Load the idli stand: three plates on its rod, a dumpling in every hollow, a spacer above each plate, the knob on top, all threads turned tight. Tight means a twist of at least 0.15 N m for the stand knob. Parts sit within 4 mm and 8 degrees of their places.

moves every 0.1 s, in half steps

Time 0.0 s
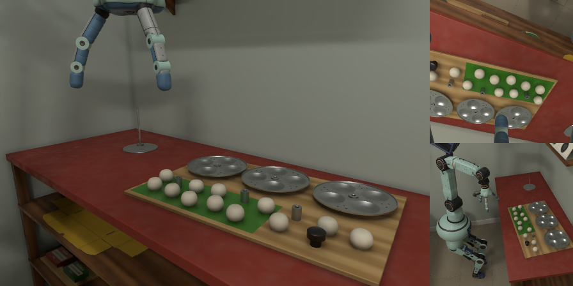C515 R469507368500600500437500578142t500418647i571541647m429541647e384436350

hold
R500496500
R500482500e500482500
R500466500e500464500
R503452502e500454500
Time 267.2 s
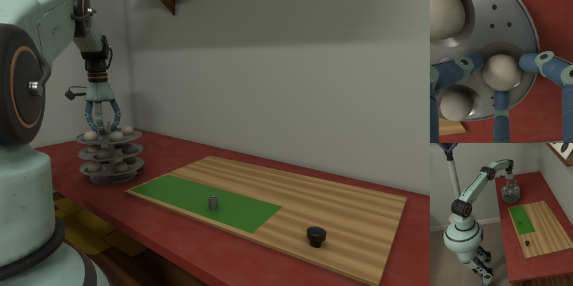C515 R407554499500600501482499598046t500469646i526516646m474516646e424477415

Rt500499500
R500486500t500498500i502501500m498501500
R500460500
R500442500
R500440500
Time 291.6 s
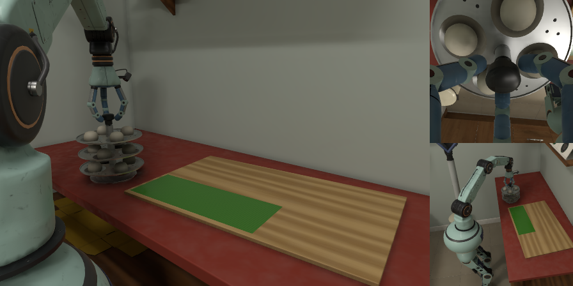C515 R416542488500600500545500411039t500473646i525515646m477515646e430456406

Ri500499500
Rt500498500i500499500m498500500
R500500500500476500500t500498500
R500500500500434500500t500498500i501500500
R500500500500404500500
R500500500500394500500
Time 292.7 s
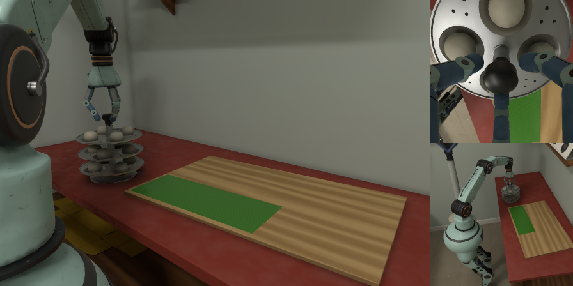C515 R416542488500600500594500533042t500471646i525514646m475515646e430456406

R500500500500392500500
R500500500499392502500
R500500500499394502500
R500500500500394500500
R500500500500392500500
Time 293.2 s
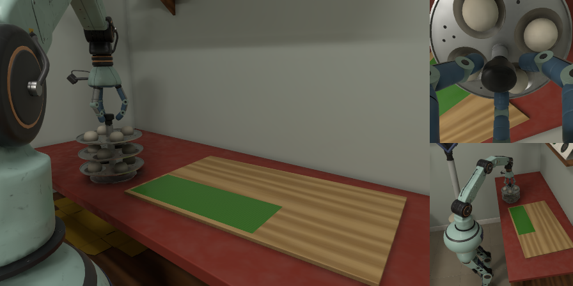C515 R416542488500600500522500598042t500471646i525514646m475515646e430456406

R500500500500392500500
R500500500500392500500
R500500500500392500500
R500500500500394500500
R500500500500394500500
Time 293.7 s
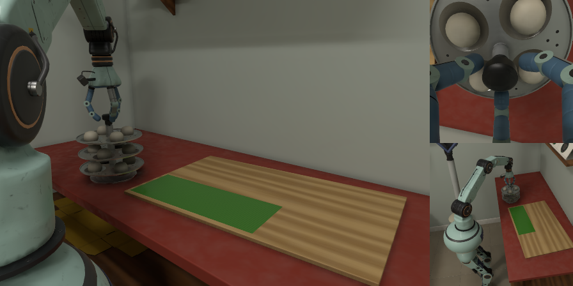C515 R416542488500600501428500570042t500471646i525514646m475515646e430456405

R500500500498392499500
R500500500498392499500
R500500500499394502500
R500500500499392502500
R500500500500392500500
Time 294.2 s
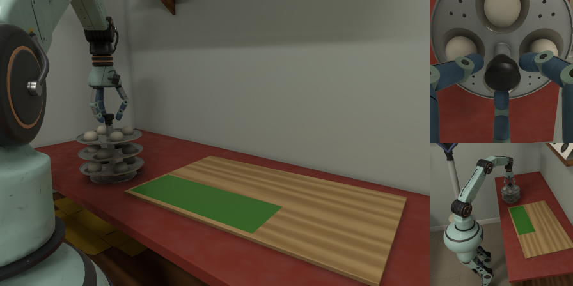C515 R416542488500600500403500475042t500471646i526514646m475515646e430456406

R500500500500394500500
R500500500500392500500
R500500500500392500500
R500500500500394500500
R500500500500418500500t500502499i498499499m503498499
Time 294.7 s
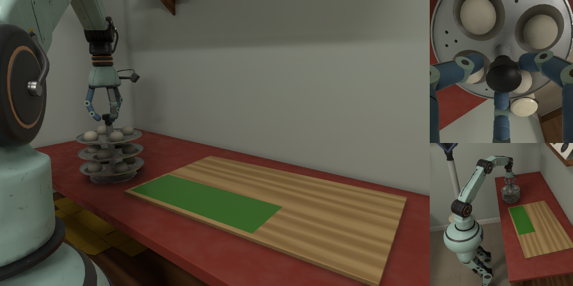C515 R416542488500600500470500405042t500471646i526514646m475515646e430456406

R500502500500460500500t500506498i494497498m507496497
Rt500501500i499500500m502499500
Rt500503499i496498499m504497499
Rt500503500i495498499m504497499
Rt500506498i492496497m508495497
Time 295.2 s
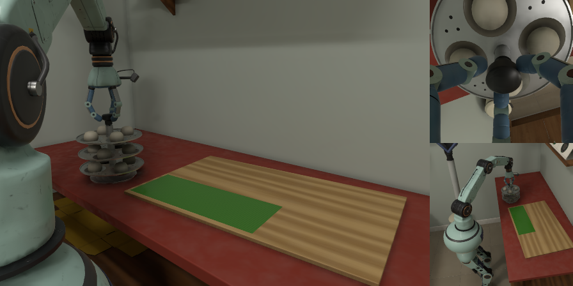C515 R416542488500600500487500401033t500476645i522513645m479512645e430456406

R500500500i492496497
Rt500505499i491495497m509495497
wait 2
Ri491496497
Rt500504498m509495496
hold
R500500500500506500500
R500500500500544500500
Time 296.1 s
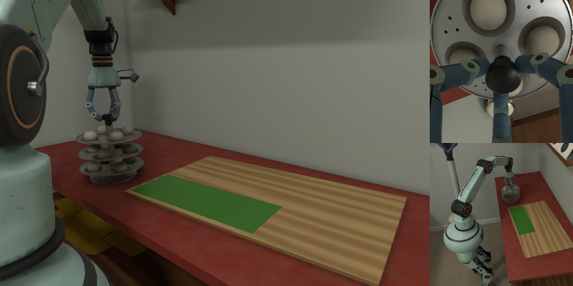C515 R416542488500600500481500402031t500478645i522512645m479511645e430456406

R500500500500586500500i490496497
R500500500500604500500m509496497
R499500502500608500500
R499500502500606500500
R499500502500606500500
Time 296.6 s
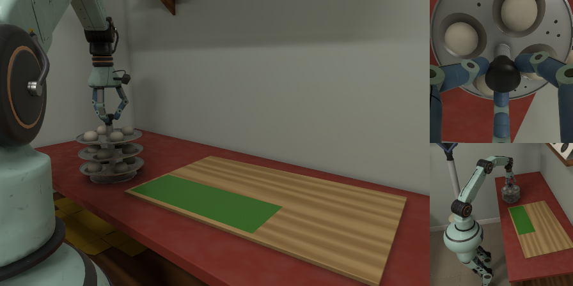C515 R416542488500600500408500461031t500477645i522511646m480511646e430456406

R499500502500608500500
R499500502501606498500
R499500502501608498500i489498496m507496497
R499500502500608500500
R499500502500608500500
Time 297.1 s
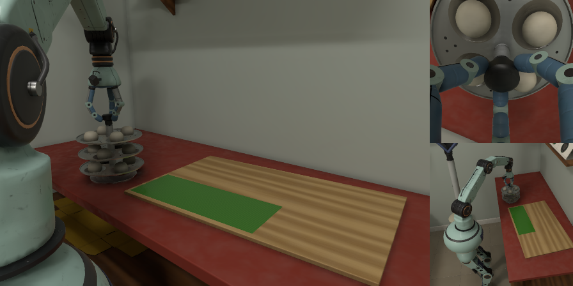C515 R416542488500600500418500558031t500476645i522510645m480510646e430456406

R499500502501608498500
R499500502501608498500
R497500503502608501500t500506498i489500497
R497500503502606501500
R499500502500608500500
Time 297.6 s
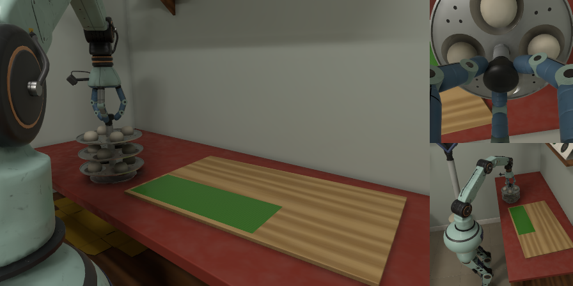C515 R416542488500600500506500600031t500476645i521511645m479509646e430456406

R497500503500606500500
R499500504501608498500i492498497m510498496
R500500503501606498500
R500500503501606498500
R500500503500608500500
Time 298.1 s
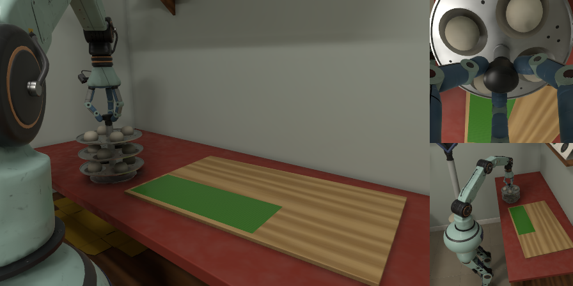C515 R416542488500600499588500547031t500477645i520511645m478510646e430456406

R500500503502608501500
R500500503501608498500
R500498503501606498500
R500500503501608498500
R500500503500606500500i493496497m512497496
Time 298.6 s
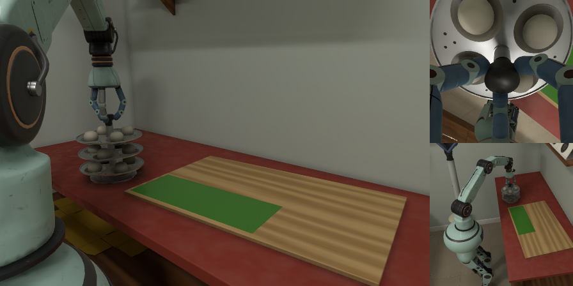C515 R416542488500600499587500450031t500478645i520512645m478511646e430456406

R502498501500608500500
R502498501501600498500i492496497
R502500501501562498500
R502500501500522500500
Rm510495495
